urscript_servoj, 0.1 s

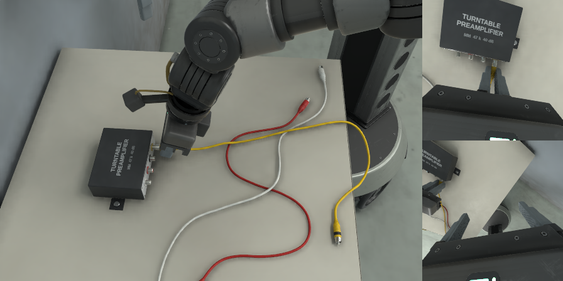R joints 110 10 -105 75 -84 22 154, 589 -117 197, 0 0 -100, 0 -100 0, 110. L joints 94 10 -119 70 -45 7 110, 668 80 25, 23 -24 -94, -71 -70 0, 10. Torso joints 685. Camera 880 482 695, -34 -45 -83, -77 64 -3
servoj([1.9125, 0.1725, -1.8351, 1.3153, -1.4621, 0.3763, 2.6899]) # right
rq_move(0) # right
servoj([1.6456, 0.1783, -2.0840, 1.2212, -0.7927, 0.1295, 1.9181]) # left
rq_move(233) # left
set_torso([0.685])

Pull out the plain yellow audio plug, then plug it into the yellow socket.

servoj([1.9099, 0.1737, -1.8390, 1.3070, -1.4604, 0.3783, 2.6812]) # right
servoj([1.6367, 0.1485, -2.0847, 1.1635, -0.7865, 0.1492, 1.9047]) # left
rq_move(254) # left
